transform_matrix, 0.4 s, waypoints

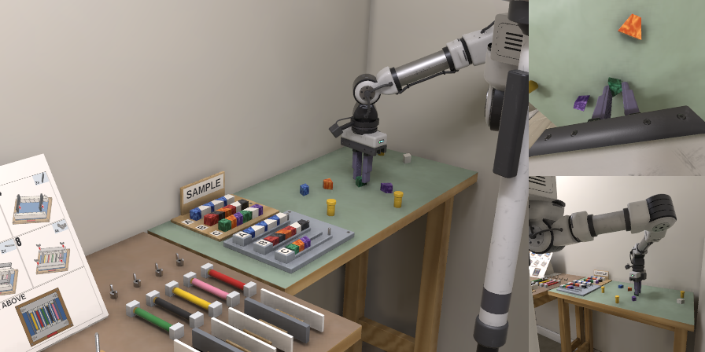R 701 -52 23, 0 -1 -100, 99 10 0, 19. Base. Camera -589 1162 701, 76 -54 -36, -57 -82 1
matrix: -0.102 0.995 0.002 0.701 0.995 0.102 -0.010 -0.052 -0.010 0.001 -1.000 0.023; gripper: 0.019
base: 0.000 0.000 0.000

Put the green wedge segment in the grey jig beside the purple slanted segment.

matrix: -0.102 0.995 0.003 0.697 0.995 0.102 -0.009 -0.047 -0.010 0.002 -1.000 0.051; gripper: 0.013
